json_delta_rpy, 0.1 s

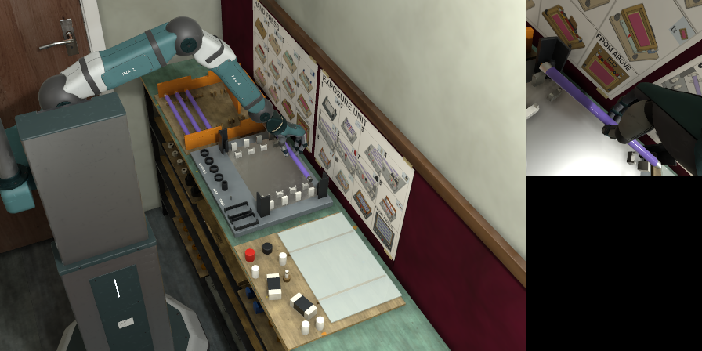R 39 -645 903, -3 0 -100, -1 -100 0, 11, tips 15 31 124, 21 57 125, 4 57 125. Base. Camera -1316 66 2225, 67 -30 -68, -41 -91 0

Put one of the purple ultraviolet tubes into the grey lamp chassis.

{"arm": {"position": {"x": -0.4, "y": -0.3, "z": -4.1}, "grip": 0.00}}
